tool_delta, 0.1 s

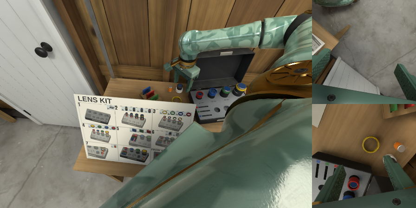R 120 484 449, 0 100 -1, -62 1 79, 66. L -414 316 -13, 0 100 -1, -91 -1 -42, 110. Base. Head -42 55. Camera 1444, 0 82 57, 100 0 0

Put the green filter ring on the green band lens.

R557539506499499468500 L500500500500500500500 B500500500 E501500
